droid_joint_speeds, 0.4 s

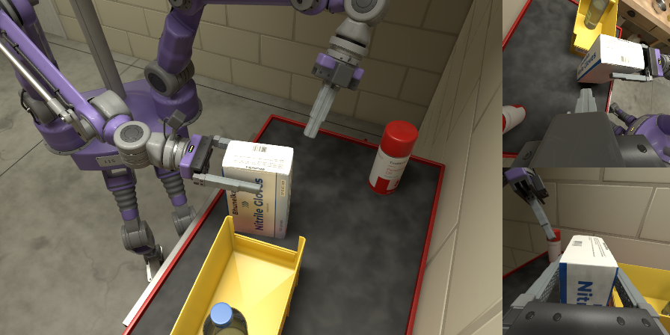R joints -28 16 109 88 31 84, 531 259 178, 51 85 -9, 86 -51 0, 79. L joints 37 22 71 39 89 -60, 491 381 200, 29 -49 -82, -40 -84 37, 0. Torso joints 283. Camera 957 115 699, -63 19 -75, 32 95 -3

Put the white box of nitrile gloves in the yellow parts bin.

[0.00, 0.00, 0.00, 0.00, 0.00, 0.00, 0.36, 0.00, 0.00, 0.00, 0.00, 0.00, 0.00, 1.00, 0.000]
